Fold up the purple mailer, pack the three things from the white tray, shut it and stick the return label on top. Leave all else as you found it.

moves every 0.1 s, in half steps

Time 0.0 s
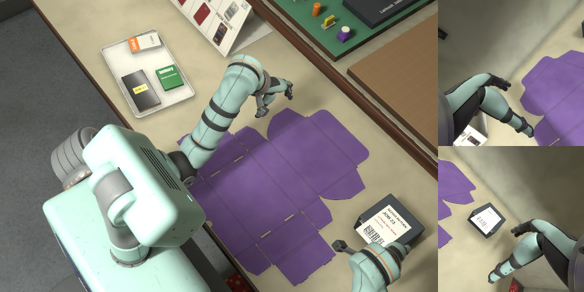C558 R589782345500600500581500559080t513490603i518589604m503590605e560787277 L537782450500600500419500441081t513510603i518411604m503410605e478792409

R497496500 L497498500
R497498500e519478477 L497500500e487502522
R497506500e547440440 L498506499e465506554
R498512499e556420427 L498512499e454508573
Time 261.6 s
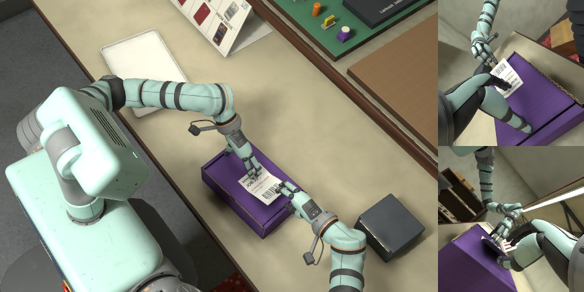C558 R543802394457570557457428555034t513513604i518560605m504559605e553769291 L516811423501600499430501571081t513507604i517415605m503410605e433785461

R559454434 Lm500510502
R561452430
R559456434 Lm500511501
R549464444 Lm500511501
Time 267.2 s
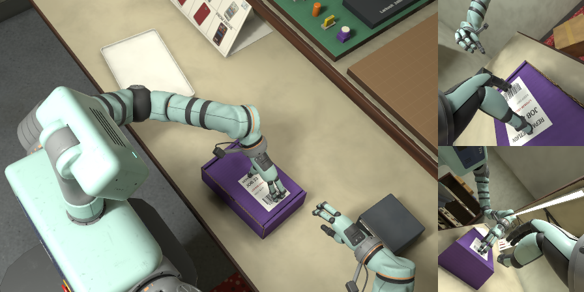C558 R561790374456570557457428555030t513518605i518561606m504560605e553758280 L531811407500600499430501571081t513507604i517415605m504414604e451784452

Lm500501501
hold
Lt500499500m500501502
hold
L497502500
L497494500
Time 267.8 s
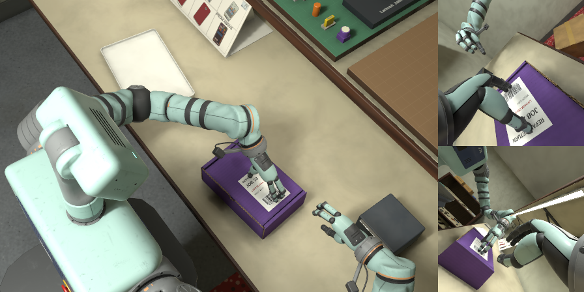C558 R561790375456570557457428555030t513518605i518561606m504560605e553758280 L531811407501600499430501571080t513506604i517415605m503414605e451784452

L496484502
L495468504e508488506
L479458517500498500500m500500499
L448464546498494496500
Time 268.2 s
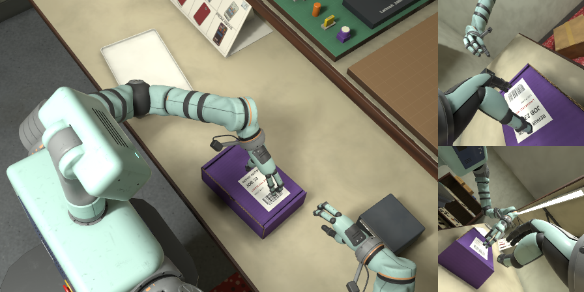C558 R561790374456569557458428555030t513518605i518561606m504560605e553758280 L529806409500600500430500571079t513506604i517415605m503415606e450782455

L423472568495490494500
L414474577493490493500m500499500
L416474578493490493500e394496536
L417476576495488494500e393492527
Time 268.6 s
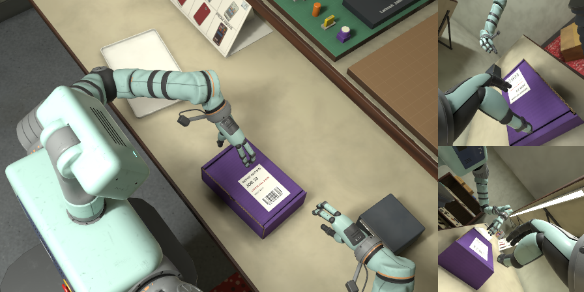C558 R561790375456570557457428555030t513518605i518561606m504560605e553758280 L510799427507600495424509564080t513506604i517415605m503414605e428781465

L418476575495488494500e390484521
L415476575495488494500e390480513
L414476577495488494500e391476506
L417476576493490495500e396472498
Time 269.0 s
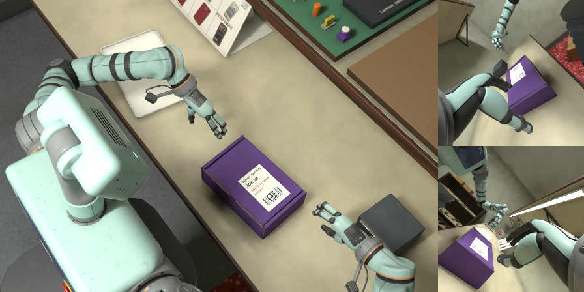C558 R561790375456569557457428555030t513518605i518561606m504560605e553758280 L492794443513599492419515556080t513506604i517415605m503414605e403777468

L431478564495492497500e417474493
L461488534
L489496509500498500500
hold
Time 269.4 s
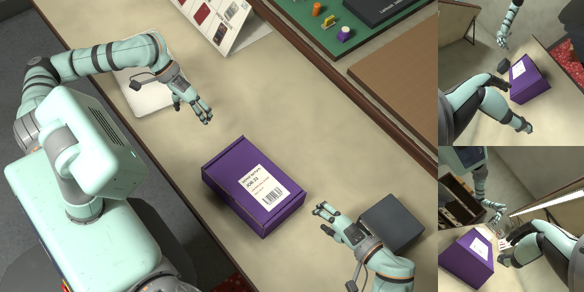C558 R561790375456570557457428555030t513518605i518561606m504560605e553758281 L485792450515598491417517554080t513506604i517415605m503414605e392774467

hold
hold
hold
hold
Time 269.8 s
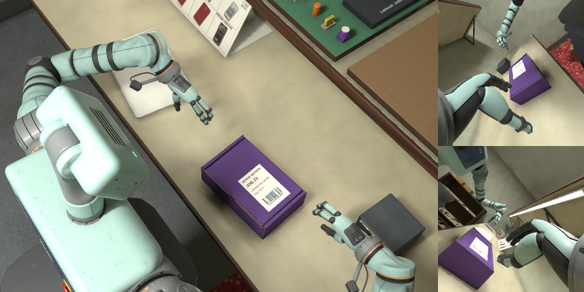C558 R561790375456570557457428555030t513518605i518561606m504560605e553758280 L486792450514599491417517554080t513506604i517415605m503414605e392774467

hold
hold
hold
hold
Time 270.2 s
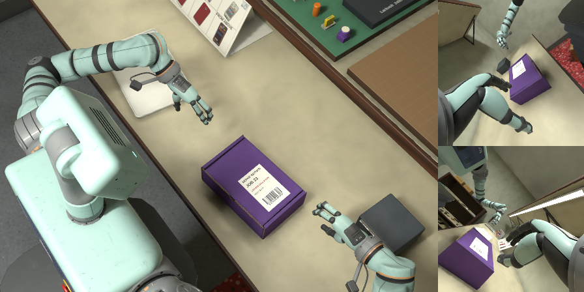C558 R561790375456570557457428555030t513518605i518561606m504560605e553758281 L486792450514599491417517554080t513506604i517415605m503414605e392774467

hold
hold
hold
hold
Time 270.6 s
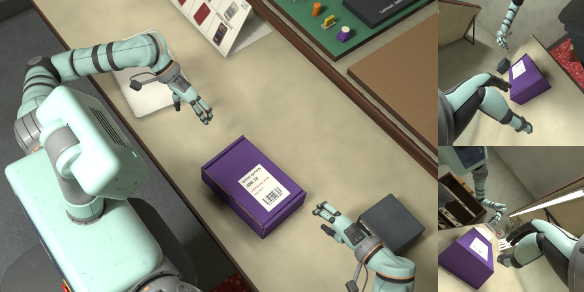C558 R561790375456570557457428555030t513518605i518561606m504560605e553758281 L486792450514599491417517554080t513506604i517415605m503414605e392774467

done
